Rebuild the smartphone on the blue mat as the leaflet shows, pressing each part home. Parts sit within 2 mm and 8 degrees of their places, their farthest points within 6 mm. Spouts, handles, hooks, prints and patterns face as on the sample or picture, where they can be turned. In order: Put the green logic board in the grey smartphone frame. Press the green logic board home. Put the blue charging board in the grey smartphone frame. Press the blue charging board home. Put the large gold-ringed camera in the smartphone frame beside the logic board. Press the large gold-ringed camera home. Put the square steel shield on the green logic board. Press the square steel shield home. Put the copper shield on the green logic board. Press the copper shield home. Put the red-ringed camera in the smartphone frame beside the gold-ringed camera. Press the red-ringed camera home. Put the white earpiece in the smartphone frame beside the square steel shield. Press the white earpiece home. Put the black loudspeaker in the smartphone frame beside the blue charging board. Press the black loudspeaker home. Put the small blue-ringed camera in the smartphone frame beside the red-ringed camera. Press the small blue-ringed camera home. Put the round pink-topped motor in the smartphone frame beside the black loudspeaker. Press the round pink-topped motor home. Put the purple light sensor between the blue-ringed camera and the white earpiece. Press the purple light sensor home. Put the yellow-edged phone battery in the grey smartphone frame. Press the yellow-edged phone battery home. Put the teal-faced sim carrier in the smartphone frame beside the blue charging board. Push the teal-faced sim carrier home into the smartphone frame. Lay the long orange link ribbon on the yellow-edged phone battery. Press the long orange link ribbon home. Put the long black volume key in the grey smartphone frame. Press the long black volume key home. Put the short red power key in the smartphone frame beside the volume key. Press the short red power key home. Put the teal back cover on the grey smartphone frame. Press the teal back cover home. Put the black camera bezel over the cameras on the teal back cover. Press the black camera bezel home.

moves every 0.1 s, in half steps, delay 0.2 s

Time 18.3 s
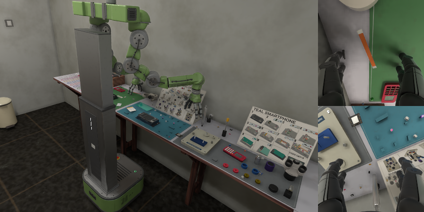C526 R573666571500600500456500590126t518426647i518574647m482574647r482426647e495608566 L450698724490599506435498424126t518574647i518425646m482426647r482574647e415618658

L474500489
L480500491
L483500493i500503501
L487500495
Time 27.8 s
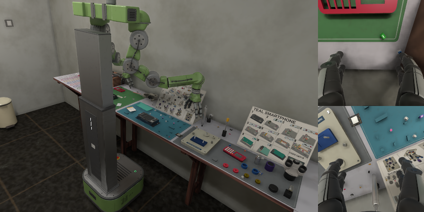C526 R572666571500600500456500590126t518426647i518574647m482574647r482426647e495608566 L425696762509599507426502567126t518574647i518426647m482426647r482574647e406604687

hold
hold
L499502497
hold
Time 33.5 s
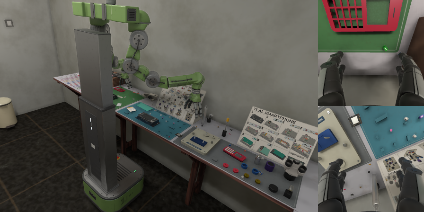C526 R572666571500600500456500590126t518426647i518574647m482574647r482426647e495608566 L422696755509599507426502567126t518574647i518426647m482426647r482574647e403611677

L499502497
hold
hold
Lt500499500
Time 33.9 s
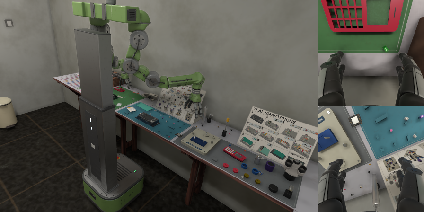C526 R572666571500600500456500590126t518426647i518574647m482574647r482426647e495608566 L422696755509599508426502567126t518575647i518426647m482426647r482574647e403611677

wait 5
Lt500498501
hold
hold
hold
hold
Lt501498500
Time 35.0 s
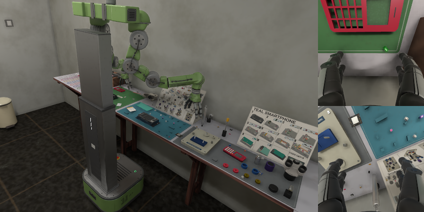C526 R572666571500600500456500590126t518426647i518574647m482574647r482426647e495608567 L422696755509599508426501567126t518574647i518426647m482426647r482574647e403611677

hold
hold
Lt500499501
hold
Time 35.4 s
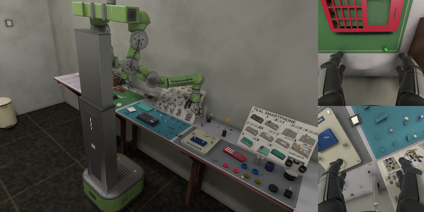C526 R572666571500600500456500590126t518426647i518574647m482574647r482426647e495608567 L422696755509599508426501567126t519573646i518426647m482426647r482574647e403611677

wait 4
L498496499
L498494499
L497492501
L496494503t499500500
L497498501
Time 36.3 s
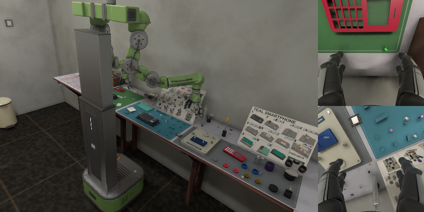C526 R572666571500600500456500590126t518426647i518574647m482574647r482426647e495608567 L422696755509599508426502567126t519573647i518426647m482426647r482574647e403612677

L498502499t500501500
L499504497
L498504499
L501502498
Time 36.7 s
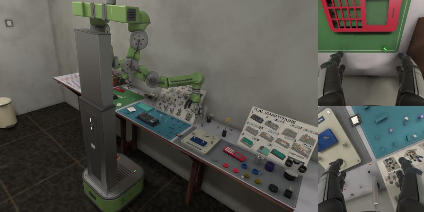C526 R572666571500600500456500590126t518426647i518574647m482574647r482426647e495608566 L421696755509599507426502567126t518573647i518426647m482426647r482574647e403611678

L505502496t500499500
L509502496
L509500496t500499500
L506500497
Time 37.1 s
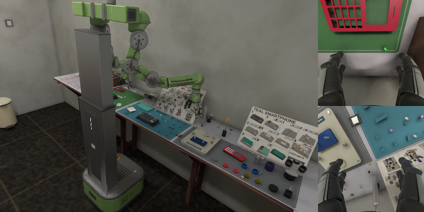C526 R572666571500600500456500590126t518426647i518574647m482574647r482426647e495608566 L422696755509599508426502567126t518575647i518426647m482426647r482574647e403611678

L504500497t500498500
hold
hold
hold
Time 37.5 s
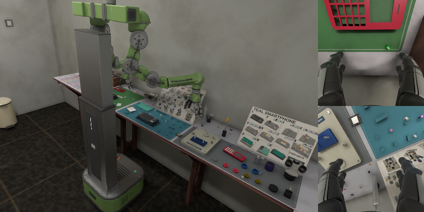C526 R572666571500600500456500590126t518426647i518574647m482574647r482426647e495608567 L423696755509599508426501567126t518575646i518426647m482426647r482574647e404611677

Lt500499501
hold
hold
hold
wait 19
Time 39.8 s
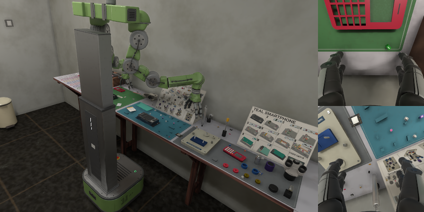C526 R572666571500600500456500590126t518426647i518574647m482574647r482426647e495608567 L424696755509599508426501567126t518574647i518426647m482426647r482574647e404611677

hold
hold
Lt500499501
hold
hold
hold
hold
hold
hold
hold
Lt500498500
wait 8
Lt500499500
hold
hold
hold
hold
Lt501499501
hold
hold
Lt500499501
hold
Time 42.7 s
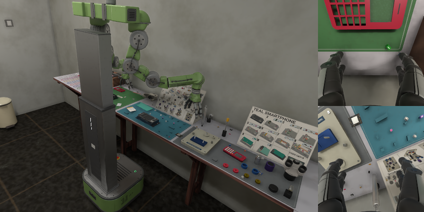C526 R572666571500600500456500590126t518426647i518574647m482574647r482426647e495608566 L424696755509599508426501567126t519574646i518426647m482426647r482574647e404611678

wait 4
Lt499499500
hold
hold
hold
L505500496
L511500492
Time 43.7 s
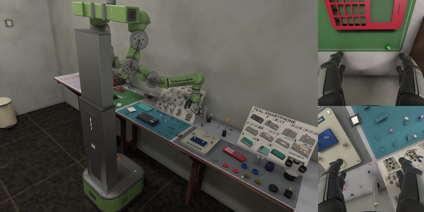C526 R572666571500600500456500590126t518426647i518574647m482574647r482426647e495608567 L424696755509599508426501567126t518574646i518426647m482426647r482574647e404611677

L516500491t501499501
L516500491
L510500494t501498501
hold
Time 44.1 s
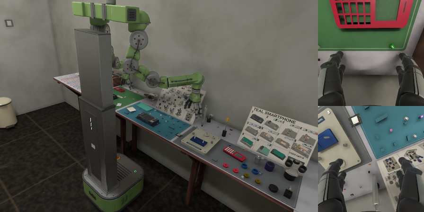C526 R572666571500600500456500590126t518426647i518574647m482574647r482426647e495608567 L426696754509599508426501567126t518575646i518426647m482426647r482574647e405612677

L501500498
hold
Lt500498500
hold
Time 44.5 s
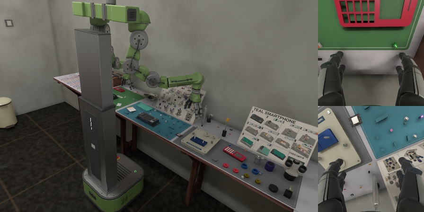C526 R572666571500600500456500590126t518426647i518574647m482574647r482426647e495608567 L427696753509599508426501567126t519574647i518426647m482426647r482574647e406612676

hold
Lt500498501
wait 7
Lt499499500
hold
hold
hold
L498500499
hold
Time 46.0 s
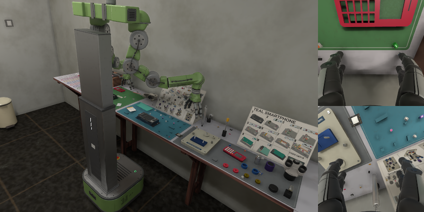C526 R572666571500600500456500590126t518426647i518574647m482574647r482426647e495608567 L427696753509599508426501567126t518574646i518426647m482426647r482574647e406612676

Lt501499501
hold
hold
hold
hold
hold
hold
hold
hold
hold
hold
Lt500499500
hold
hold
hold
hold
hold
Lt500498501
hold
hold
hold
Lt500498501
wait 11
L503502495t501499500
L510502490
L517500484
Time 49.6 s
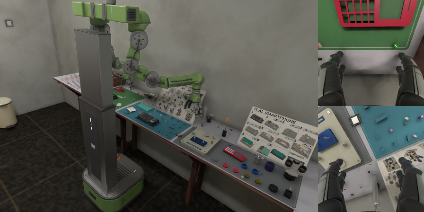C526 R572666571500600500456500590126t518426647i518574647m482574647r482426647e495608567 L427696753509599508426501567126t518573647i518426647m482426647r482574647e406612676

L524500481t500498501
L527500478
L530500477
L531500476
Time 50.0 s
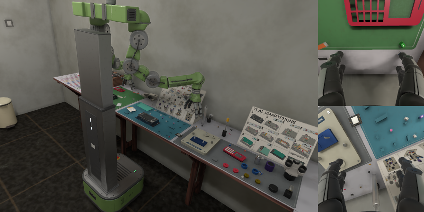C526 R572666571500600500456500590126t518426647i518574647m482574647r482426647e495608567 L431696751509599508426501567126t519574646i518426647m482426647r482574647e407613674

L531500476
L528500477
L525502479
L521502482t499498501
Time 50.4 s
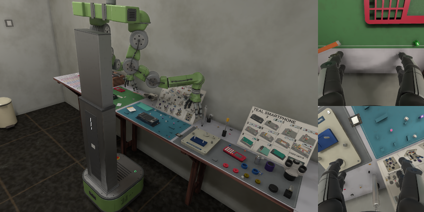C526 R572666571500600500456500590126t518426647i518574647m482574647r482426647e495608567 L438696746509599508426501567126t519574647i518426647m482426647r482574647e408615670

L517500484
L513500489
L508500493
L505498496
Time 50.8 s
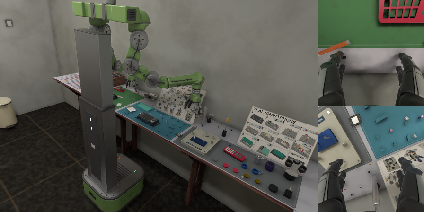C526 R572666571500600500456500590126t518426647i518574647m482574647r482426647e495608567 L442696743509599508426501567126t518574647i518426647m482426647r482574647e410616668

L499494497t500499500
L498486499t501499500
L497478501t501500500
L498476499t501501500
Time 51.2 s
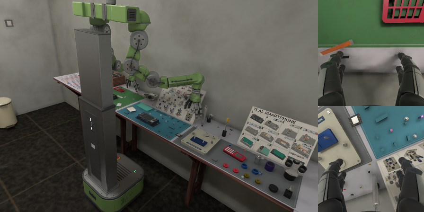C526 R572666571500600500456500590126t518426647i518574647m482574647r482426647e495608567 L443696742509599508426502567126t518572647i518426647m482426647r482574647e410616667

L498482499t500502499
L498488499
hold
L498498499
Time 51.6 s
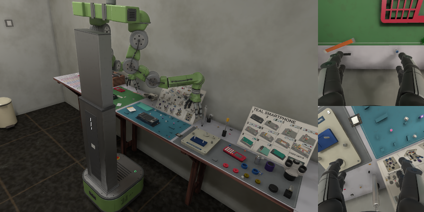C526 R572666571500600500456500590126t518426647i518574647m482574647r482426647e495608566 L443692742509599508426502567126t519574647i518426647m482426647r482574647e410616666

hold
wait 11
L495478497t500493500i500505499m500506500r500494500
L489458494t500488500i500511499m500511500r500489500
L474448486500494500500t500488500i500511499m500512500r500488500
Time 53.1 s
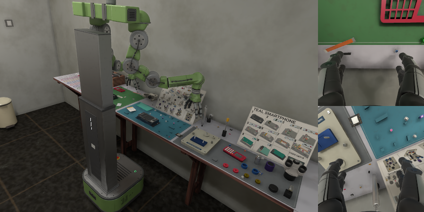C526 R572666571500600500456500590126t518426647i518574647m482574647r482426647e495608566 L443691742509599507426502567126t519574646i518426647m482426647r482574647e410616666

L455456474499486502500t500490500i500511500m500511500r500489500
L426472461499478502500t500493500i500512500m500511500r500489500
L402488455499468502500t500495500i500513500m500511500r500489500
L381494460499460502500t500496500i500512500m500511500r500489500
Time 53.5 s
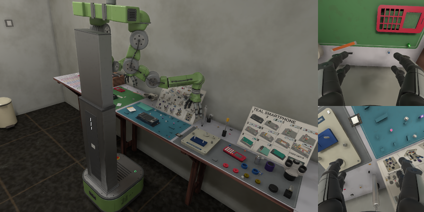C526 R572666571500600500456500590126t518426647i518574647m482574647r482426647e495608566 L437682739508599508422501562103t519560647i518440647m482440647r482560647e407617662

L373488471500454504500t500495500i500505500m500504500r500496500
L368482484497448505500t500493500i500504500m500504500r500496500
L368476493497444505500t500492500m500503500r500497500
L366476497497442505500t500500501i500508500m500507500r500493500
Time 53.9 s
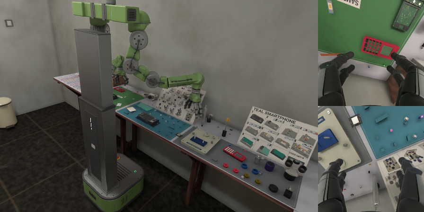C526 R572666571500600500456500590126t518426647i518574647m482574647r482426647e495608567 L413679731504599510407500537085t519553647i518452647m482451647r482549647e399621650

L366480492497442505500t500501500i500501500m500501500r500499500
L365484485497442505500t500498500m500501500r500499500
L364488480497442505500t500493500i500506500m500507500r500493500
L364496475495444504500t500498500i500499500m500499500r500501500
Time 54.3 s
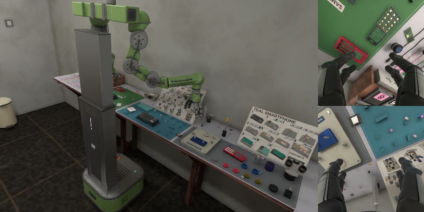C526 R572666571500600500456500590126t518426647i518574647m482574647r482426647e495608567 L386675730498600509400498498078t519551647i518456647m482455647r482545647e394620648

L366502472495448504500t500499500m500499500r500501500
L370516467495452504500i500496500
L379528468498458504500
L401546468498468504500
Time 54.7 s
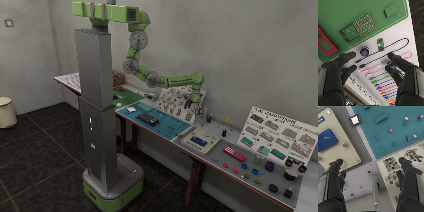C526 R572666571500600500456500590126t518426647i518574647m482574647r482426647e495608567 L359674725494600505408496461075t519546647i518456647m482455647r482545647e389620649

L427556475498478504500
L457558482499488502500
L480550491
L493534496
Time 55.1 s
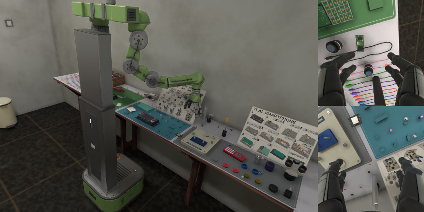C526 R572666571500600500456500590126t518426647i518574647m482574647r482426647e495608567 L341684719492600501418494443076t519546647i518455647m482455647r482545647e383620650

L498518499
L499508497
L499504497
L499502497
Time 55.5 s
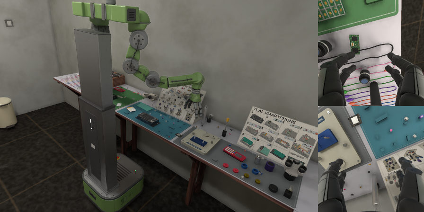C526 R572666571500600500456500590126t518426647i518574647m482574647r482426647e495608567 L339690719492600502418494443076t519546647i518455647m482455647r482545647e382621651

hold
hold
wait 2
L499508497
L499518497
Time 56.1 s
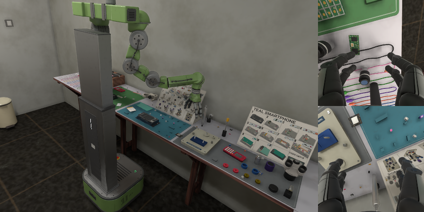C526 R572666571500600500456500590126t518426647i518574647m482574647r482426647e495608567 L339691718491600502418494443076t519546647i518455647m482455647r482545647e383621651

L499524497
L496524498
L496520498
L499514497
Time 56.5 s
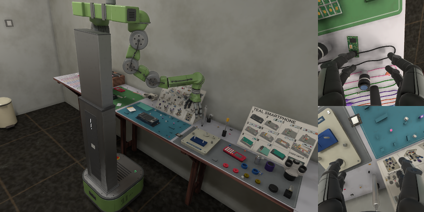C526 R572666571500600500456500590126t518426647i518574647m482574647r482426647e495608567 L339695718492600502418494443076t519546647i518455647m482455647r482545647e382622651

hold
hold
L499506497i500499501
hold
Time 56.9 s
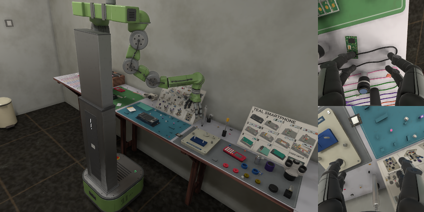C526 R572666571500600500456500590126t518426647i518574647m482574647r482426647e495608567 L339697718492600502418495442075t519546647i518455646m482455647r482545647e382622651

Li500498501
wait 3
L497504494
L490504490
L483504484
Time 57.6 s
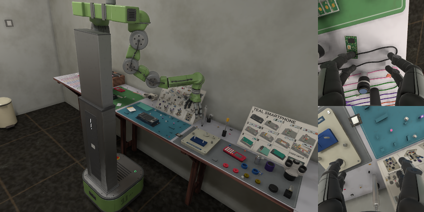C526 R572666571500600500456500590126t518426647i518574647m482574647r482426647e495608567 L339697718492600502418495442076t519546647i518454646m482455647r482545647e382622651

L479504480
L477504479i500503501
L479504480
L483504484i500504501
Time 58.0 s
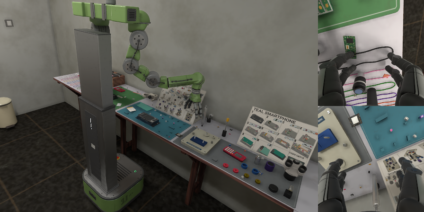C526 R572666571500600500456500590126t518426647i518574647m482574647r482426647e495608567 L336696716492600502418495442079t519546647i518451647m482455647r482545647e381622650

L489504487
L493500492i500505501
L496494495i500505500
L498486499
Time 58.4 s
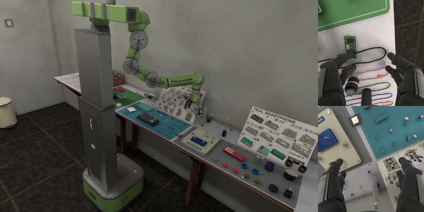C526 R572666571500600500456500590126t518426647i518574647m482574647r482426647e495608567 L333696713492600502418495443078t519546647i518452647m482455647r482545647e381622649

L500476500i500501500
L501476498i500498500
L499482497
L499490497
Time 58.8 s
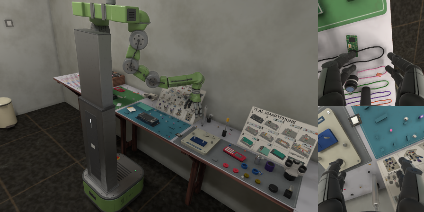C526 R572666571500600500456500590126t518426647i518574647m482574647r482426647e495608567 L333694713492600502418494443074t519546647i518456647m482455647r482545647e381622649

L498494499
hold
hold
hold
